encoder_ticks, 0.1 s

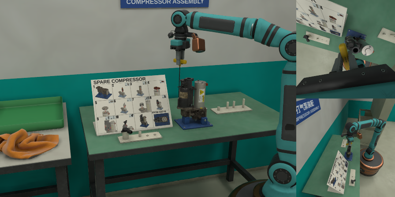R joints -33 -1 86 0 95 -168, 547 311 1102, 0 0 -100, 36 -93 0, 17. Camera -814 1163 1444, 85 -42 -32, -44 -90 0
1676,2034,3029,2048,3129,134,17

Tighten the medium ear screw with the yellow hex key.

1676,2033,3033,2048,3126,135,0
